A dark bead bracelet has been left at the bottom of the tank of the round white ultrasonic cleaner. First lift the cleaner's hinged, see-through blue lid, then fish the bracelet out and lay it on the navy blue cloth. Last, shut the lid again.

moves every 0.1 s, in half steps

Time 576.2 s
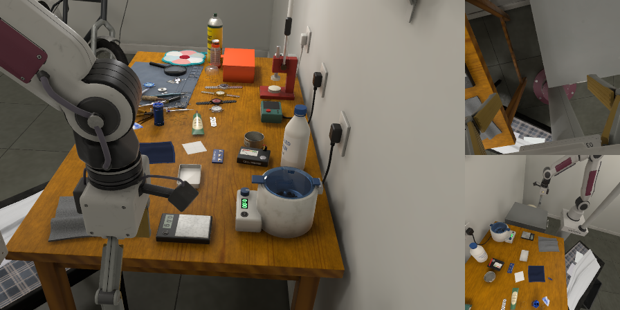C534 R470620349500600500497500400144

R500500500500500500460
R507502516501500496460
R518504541500500490460
R533508577499500484460
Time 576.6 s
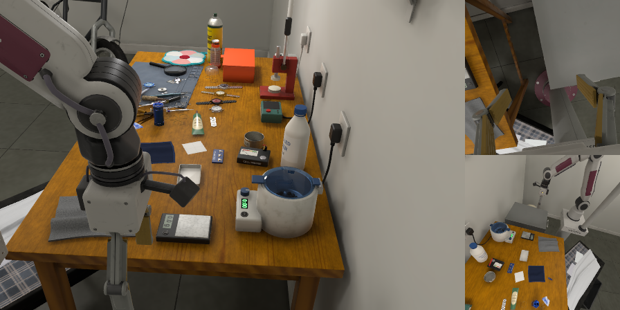C534 R472620352503600500497500400105

R547510606499500477460
R555510624498500473460
R559512633498500469460
R561512636501498467460
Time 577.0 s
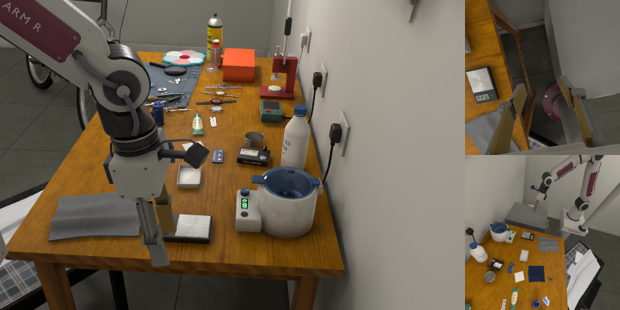C534 R480622371517598498496499400058

R561512638501498467478
R561512638501498467500
R560512640501500467500
R560512640501500467500
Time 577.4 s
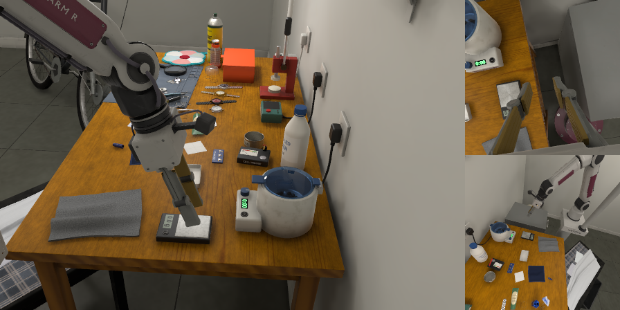C534 R490624394534594498497499400040

R560512640501500467500
R561510638501498467500
R561510638501498467500
R561510636501498467500
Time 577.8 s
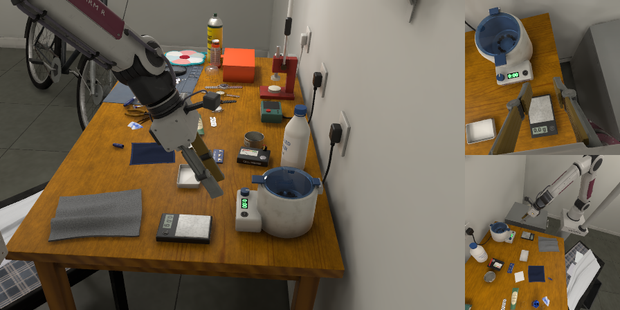C534 R499626416550587498497499400040

R559510633501500467500
R553510618500500471500
R543508595501500476500
R529504564499500484500
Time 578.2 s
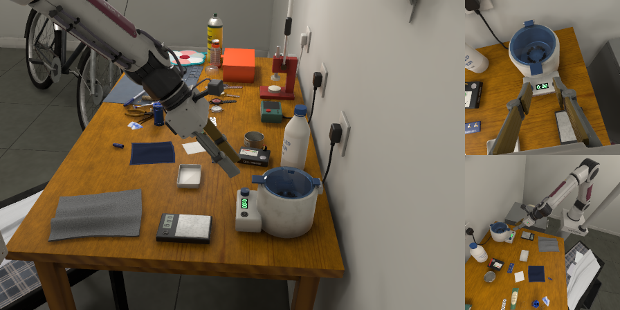C534 R507628435562578498497500400040

R517500534
hold
R503500503500498498500
hold
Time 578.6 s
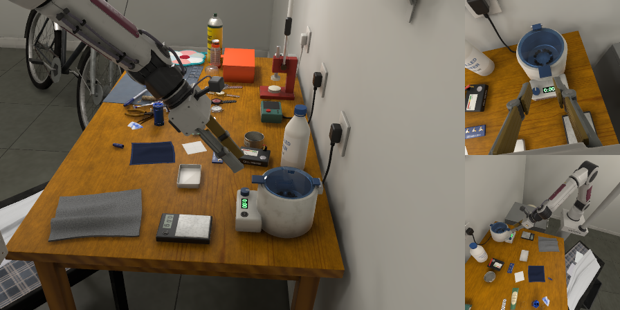C534 R508628438564577498497500400040

hold
hold
R516512493
R533526491
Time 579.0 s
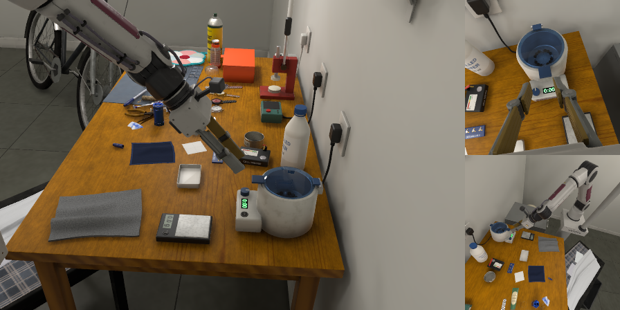C534 R509629437564577498497500400040

R546538487
R547542490
R542540493
R534536495
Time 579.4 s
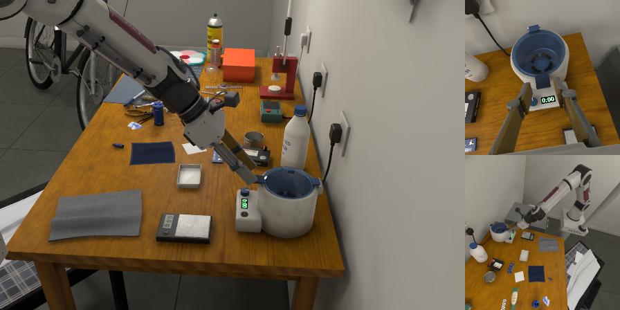C534 R517635436564577498497500400040

R523526499
hold
hold
R502500500
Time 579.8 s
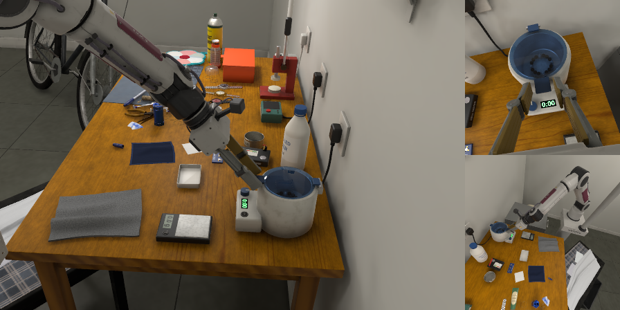C534 R519638435564577498497500400040

hold
R500500500500500500484
hold
hold
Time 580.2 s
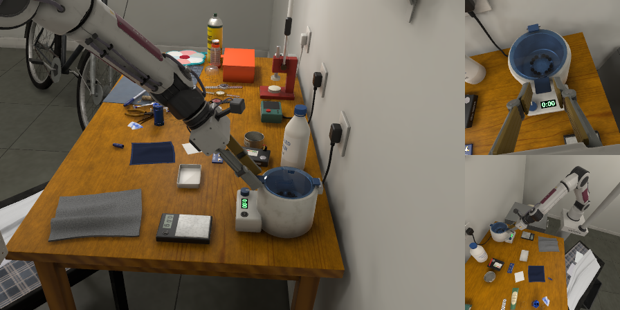C534 R519638435564577498497500400034

hold
hold
hold
R502488500
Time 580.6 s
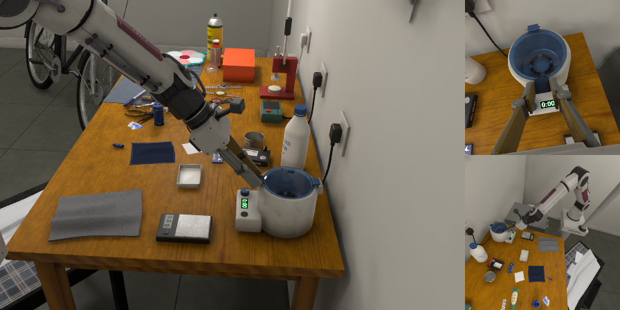C534 R519638435564577498497500400027

R502464500500500498500
R510436500
R518410500499500494500
R533398499
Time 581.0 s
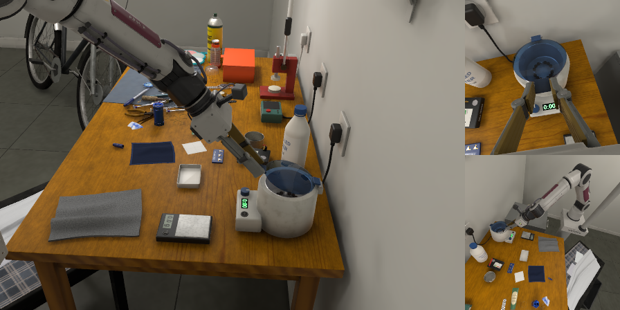C534 R520628435565576498497500400028

R547392498499500494500
R562400497499500494500
R576408498499500494500
R586418498499500494500
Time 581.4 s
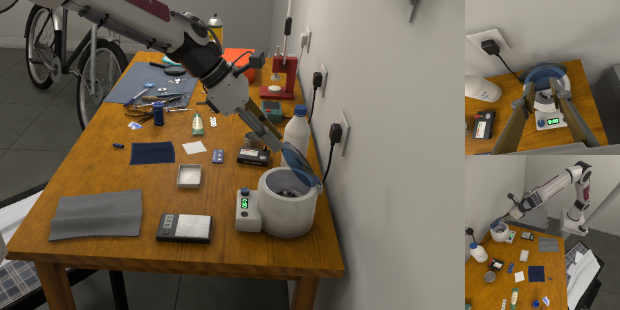C534 R530612435567574498497500400028

R597430496499500494500
R603444497500500492500
R608458494
R599472497500500492500
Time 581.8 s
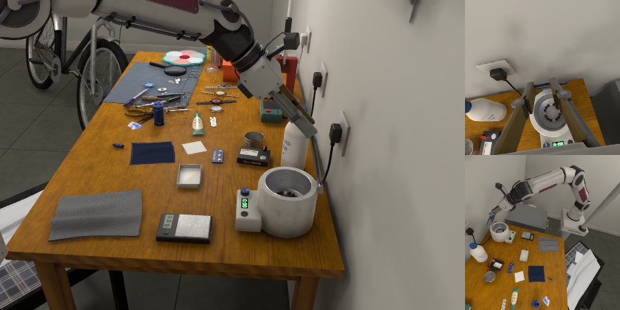C534 R547603435569573498497500400028

R583484495
R558490498499500494510
R533494499
hold
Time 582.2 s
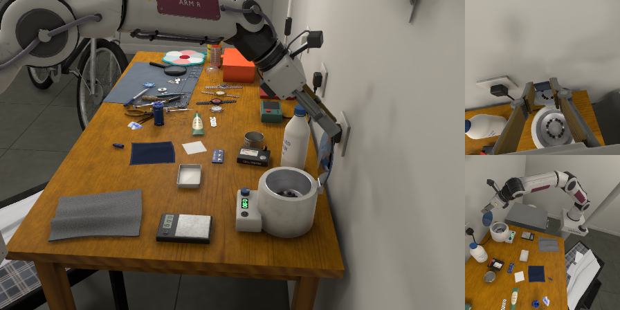C534 R556601434570571498497500400037

R504496501
hold
hold
hold
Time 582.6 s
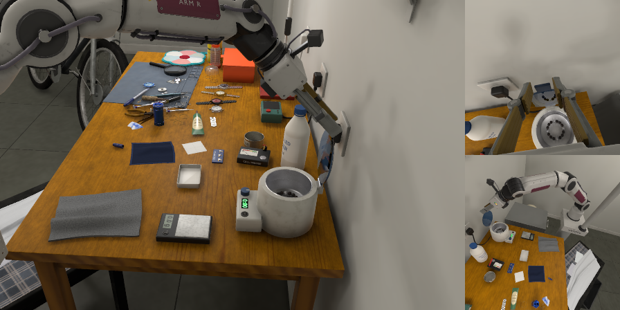C534 R556601434571571498497500400038

hold
hold
R477486501500500502500
R454480503501498506500
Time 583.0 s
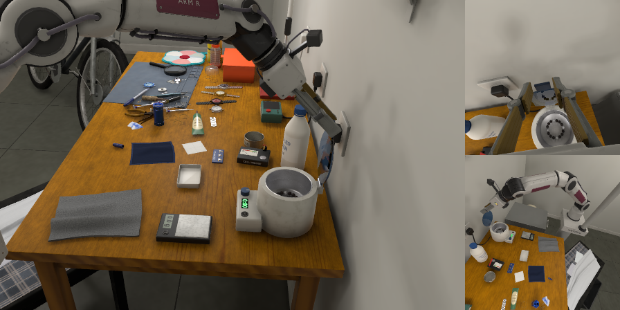C534 R555601434570571498497500400038

R433504508504494519500
R427548509505490532481
R430590512507486542500
R436612511506486546500
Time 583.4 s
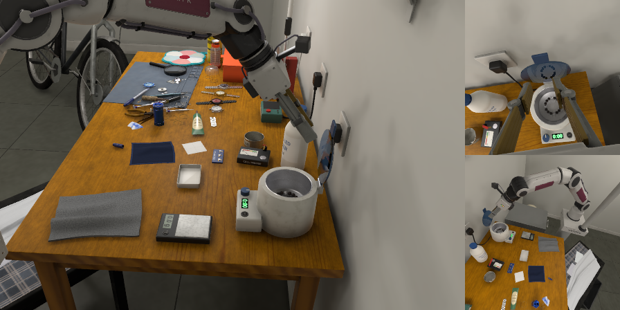C534 R543608436558581503502502400036

R442618512508486549500
R446616513508486547500
R455598511508488541500
R466576507506490530500
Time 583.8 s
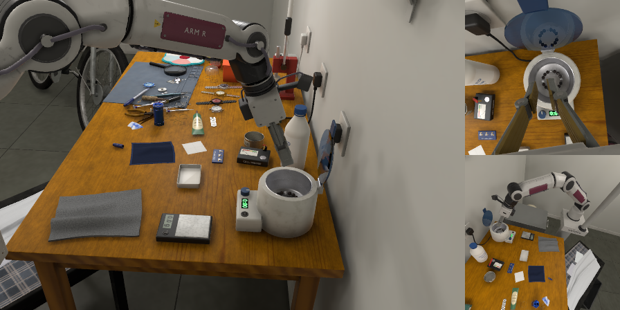C534 R535626437536593510508507401019

R478546506502494519500
hold
hold
hold
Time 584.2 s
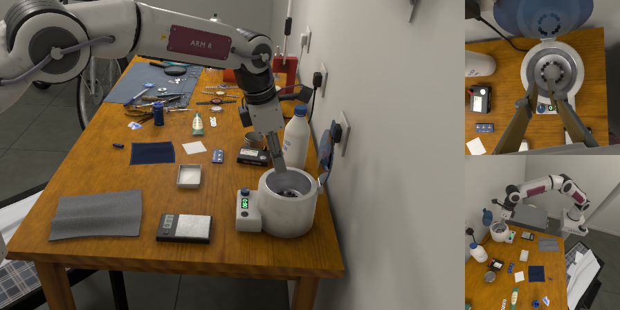C534 R533630438530595511510508401019

hold
R508524502
R515548505
R523574507
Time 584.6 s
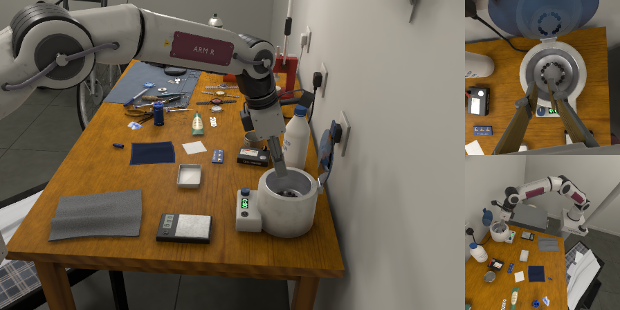C534 R534634438530595511510508401019

R525580509
R525576507
R521566507
R517552506
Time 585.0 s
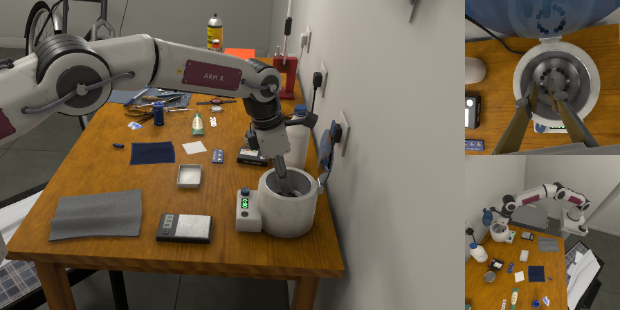C534 R538646440530595511510508401019

R513540505
R509526504
hold
R502506500
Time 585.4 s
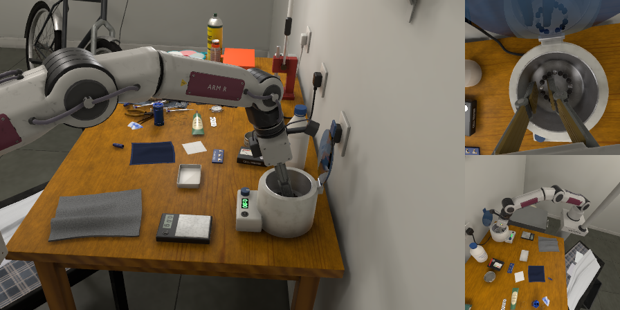C534 R539650440530595511509508401019

R500506500502500500489
hold
hold
R500504502
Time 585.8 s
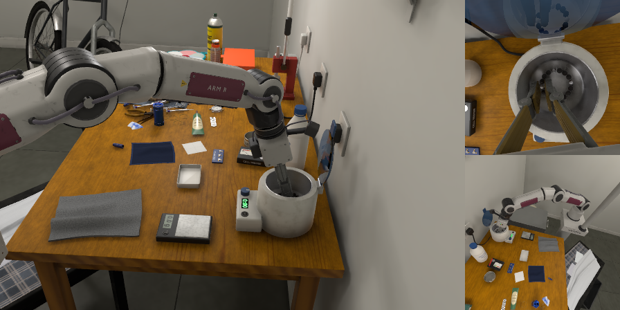C534 R539650440530595511509509401010

hold
hold
R498476502500500498497
R494448499501500496500
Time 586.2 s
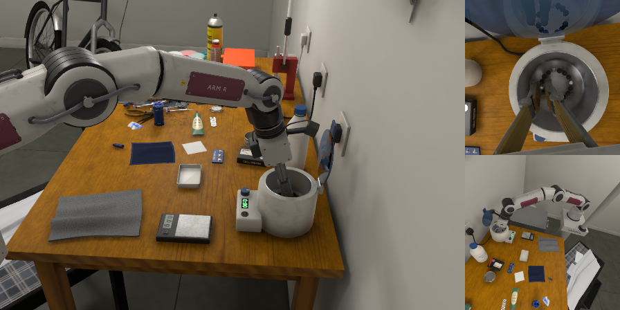C534 R539649440530595511510509401009

R492416498503500495500
R488402497503500495500
R478400506503498495500
R464406517
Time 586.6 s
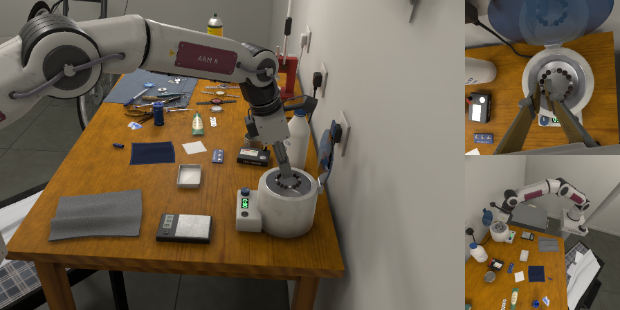C534 R537634440533593513510510401009

R438436540500496498500
R413470563500496500500
R395500580500494502500
R387514586500494502500
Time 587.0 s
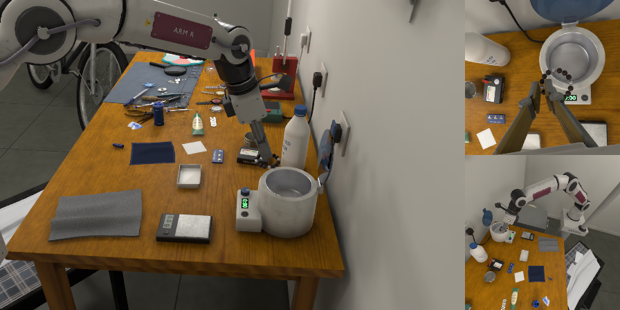C534 R524629450533593514513511401009

R387518586500494502500
R385520588498494502500
R385522588497492503500
R385520588
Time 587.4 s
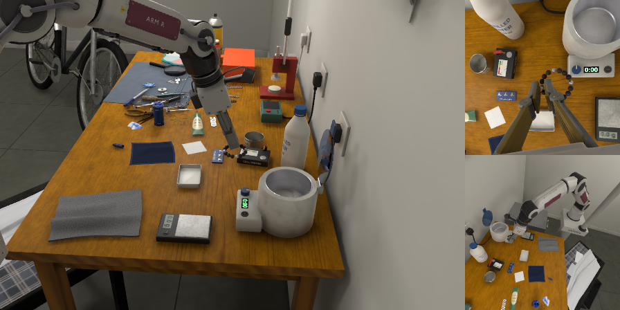C534 R505632464532594514516509402009

R385520588500492502500
R385520588500492502500
R385520588500492502500
R387520588499494504500
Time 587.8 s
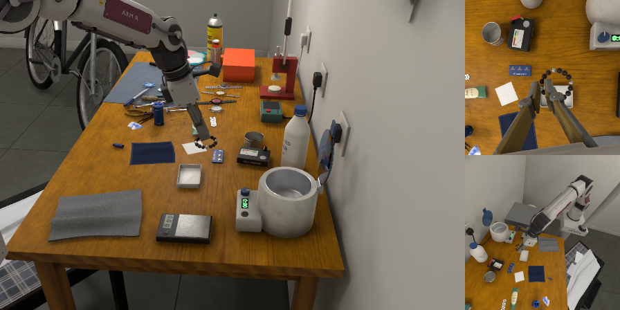C534 R486635478531594515520509402009

R387522588499494504500
R387522588500494502500
R385522588500492502500
R387524586500492502500
